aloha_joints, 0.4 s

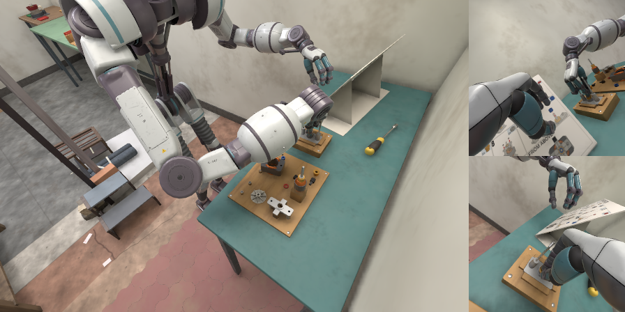R joints 68 17 -66 97 70 -69 -29, 572 184 875, -1 0 -100, -9 100 0, 0, tips 21 46 154, 26 61 154, 9 54 92. L joints -15 40 29 125 95 -37 -48, 497 393 959, 53 -31 -79, -67 41 -61, 40, tips 21 -28 153, 30 -89 155, 6 -89 154. Torso joints 508. Base. Camera 802 -479 1524, -48 45 -76, 78 62 -12
[-0.259, 0.695, 0.510, 2.189, 1.661, -0.651, -0.843, 0.34, 0.021, -0.028, 0.153, 0.030, -0.089, 0.155, 0.006, -0.089, 0.154, 1.192, 0.299, -1.149, 1.693, 1.220, -1.209, -0.509, 0.00, 0.021, 0.046, 0.154, 0.026, 0.061, 0.154, 0.009, 0.054, 0.092, 0.508, 0.000, 0.000, 0.000]

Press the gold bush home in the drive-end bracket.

[-0.256, 0.697, 0.510, 2.189, 1.662, -0.650, -0.841, 0.34, 0.022, -0.027, 0.153, 0.030, -0.088, 0.154, 0.005, -0.089, 0.154, 1.188, 0.298, -1.155, 1.683, 1.211, -1.207, -0.514, 0.00, 0.021, 0.049, 0.152, 0.026, 0.066, 0.155, 0.008, 0.054, 0.091, 0.507, 0.000, 0.000, 0.000]
